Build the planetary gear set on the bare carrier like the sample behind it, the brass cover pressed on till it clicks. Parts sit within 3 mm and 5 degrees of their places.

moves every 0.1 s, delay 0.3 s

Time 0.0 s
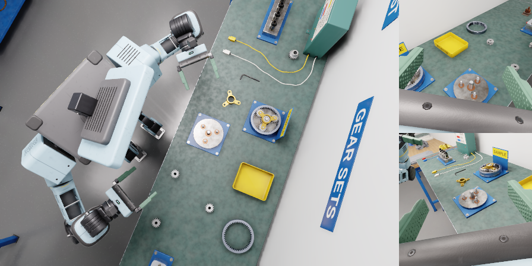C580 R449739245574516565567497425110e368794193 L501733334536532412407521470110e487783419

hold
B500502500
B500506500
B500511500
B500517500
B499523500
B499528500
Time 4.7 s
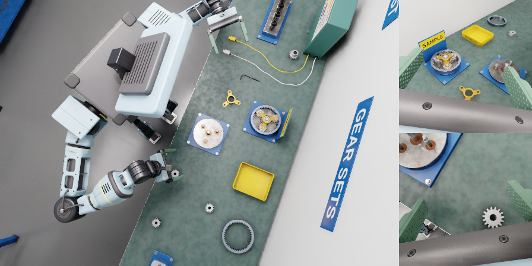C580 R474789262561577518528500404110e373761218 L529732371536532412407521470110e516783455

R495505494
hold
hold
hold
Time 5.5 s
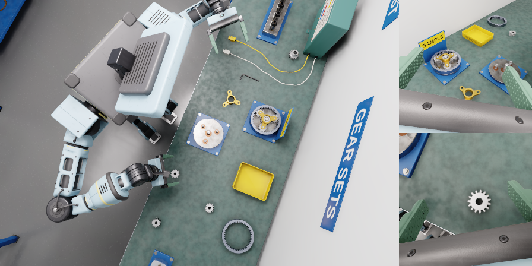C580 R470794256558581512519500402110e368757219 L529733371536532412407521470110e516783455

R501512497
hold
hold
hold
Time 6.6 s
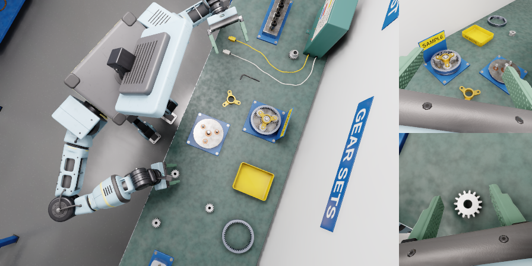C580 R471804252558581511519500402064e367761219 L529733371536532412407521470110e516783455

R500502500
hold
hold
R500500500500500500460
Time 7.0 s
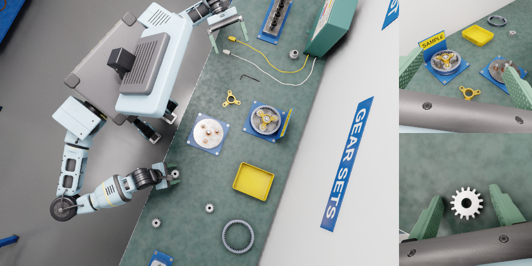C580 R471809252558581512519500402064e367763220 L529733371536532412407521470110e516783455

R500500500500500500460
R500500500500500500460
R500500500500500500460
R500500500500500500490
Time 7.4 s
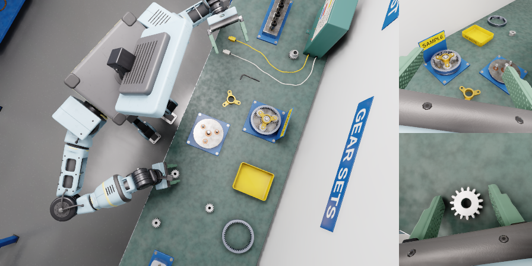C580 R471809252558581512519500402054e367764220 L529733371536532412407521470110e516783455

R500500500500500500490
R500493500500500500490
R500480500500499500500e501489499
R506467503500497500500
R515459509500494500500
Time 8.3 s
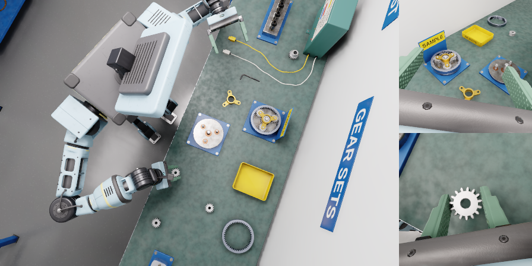C580 R474797254557581514524500403040e371759218 L529732371536532412407521470110e516783455

R537496538500491500500e554498507
R534500541500491500500e551500510
R531502544500492499500e548501513
R527503546500492499500e546502516
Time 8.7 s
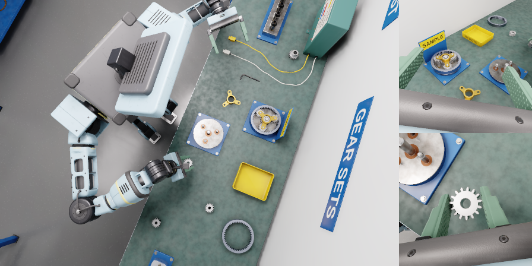C580 R489788266555581521536500407040e393756218 L529733371536532412407521470110e516783455

R520507539500493500500e537504515
R512510526500495499500e523505511
R505509513500497499500
R501504504
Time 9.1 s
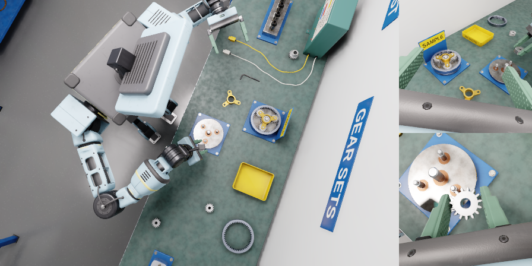C580 R503789285551581528548500412040e414757224 L529733371536532412407521470110e516783455

hold
R500500500
hold
R499504499
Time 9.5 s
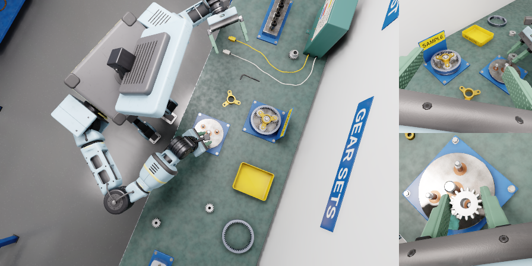C580 R506792292550581530552500415040e421758227 L529733371536532412407521470110e516783455

R499510498
R499514498
R500515499
R500514500
R500514500
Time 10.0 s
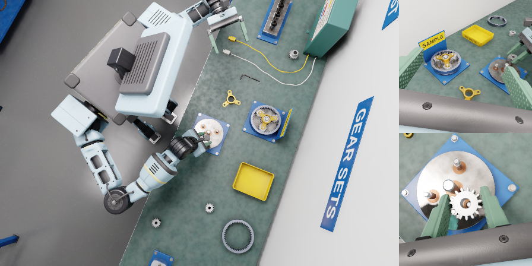C580 R506794292550581530552500415040e420759226 L529733371536532412407521470110e516783455

R499513500
R499511500
R500507500
hold
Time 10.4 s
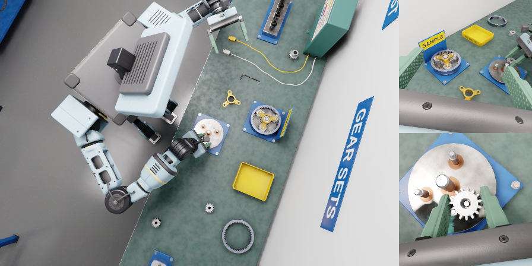C580 R506801292550581530552500415040e420763227 L529733371536532412407521470110e516783455

hold
hold
R500501501500500500513
hold
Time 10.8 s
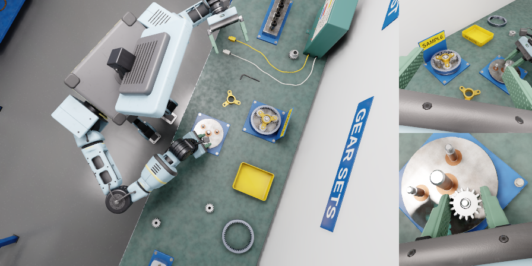C580 R506804292550581530552500415040e419765227 L529733371536532412407521470110e516783455

hold
hold
R500492499
R500480499
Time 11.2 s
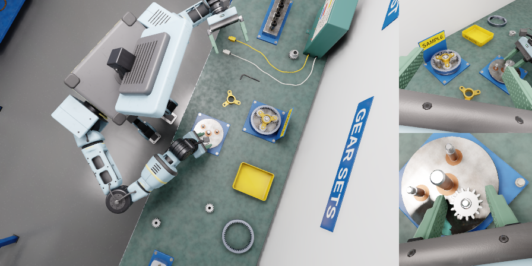C580 R506804292550581530552500415053e419765227 L529733371536532412407521470110e516783455

R498472492500503500500
R494473479500509500500e488482493
R490480465500514500500e477485489
R487489457500517500500e472491489
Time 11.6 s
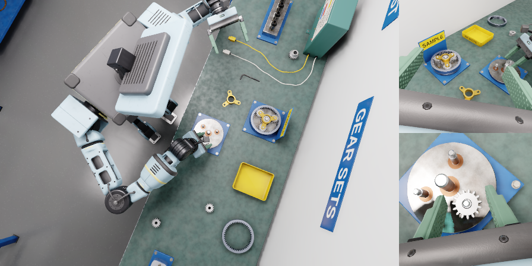C580 R506799291551581530552500414053e419763226 L529733371536532412407521470110e516783455

R485495454500518500500e468495489
R484497454500518500500
R482498455500518500500
R481499455500518500500
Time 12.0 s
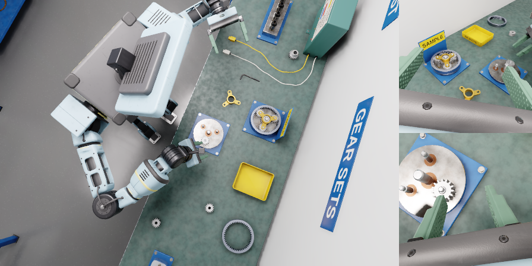C580 R502792279555581521536500407053e411758222 L529733371536532412407521470110e516783455

R480499455500518501500
R479500456500518501500e468496496
R478500457500518500500e469495498
R476500457499518500500
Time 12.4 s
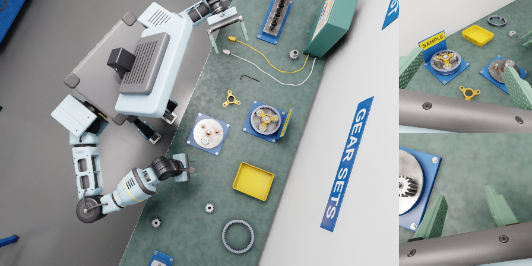C580 R494790257559581504506500400053e396757219 L529733371536532412407521470110e516783455

R475500458499518500500
R474501458500518500500
R473501459500518500500
R472501459500518501500
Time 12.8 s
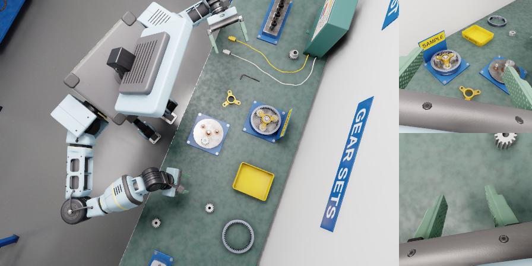C580 R485790240558581490483500402053e383756217 L529732371536532412407521470110e516783455

R471502461500518501500
R470504461499518500500e475497505
R469506462499517500500e475496506
R468506463500517500500
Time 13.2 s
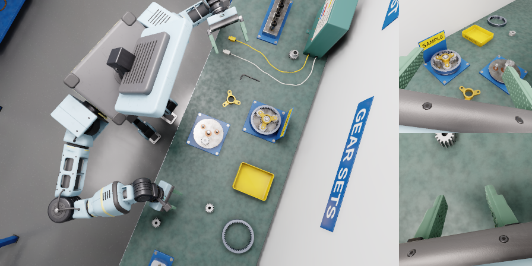C580 R472791220552581474454501411053e370756218 L529733371536532412407521470110e516783455

R468511465500518500500
R468516467500518500500
R475518475500515500500
R485518486500510501500
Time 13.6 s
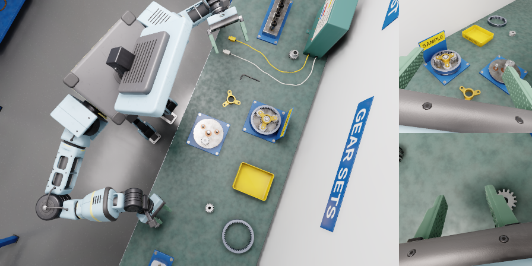C580 R459793204544581461433500426053e359755221 L529733371536532412407521470110e515783455

R494514494499506501500
R499508499
R500502501
hold
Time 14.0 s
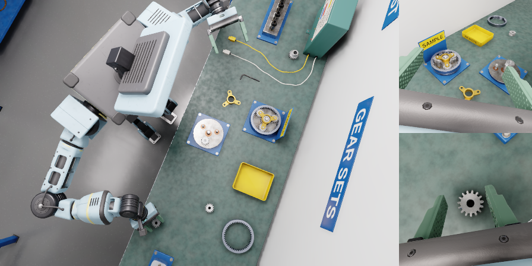C580 R450800195536581454421501439053e354756223 L529733371536532412407521470110e515783455

hold
R500509499500500500511
R500517499
R500519500
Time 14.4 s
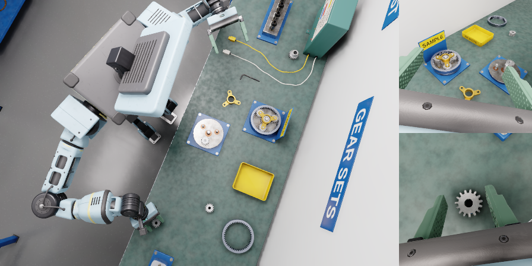C580 R450802195534581452419500441053e354757223 L529733371536532412407521470110e516783455

R500514500
R499508501
R500503501
hold
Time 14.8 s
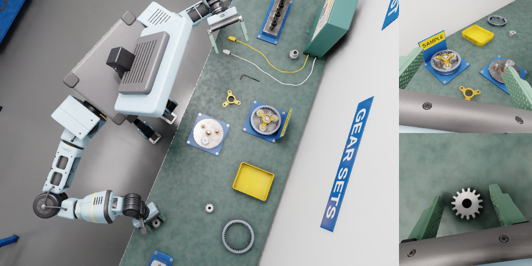C580 R450808195534581452419500441064e354758223 L529733371536532412407521470110e516783455

R500500500
hold
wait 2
R500500499
hold
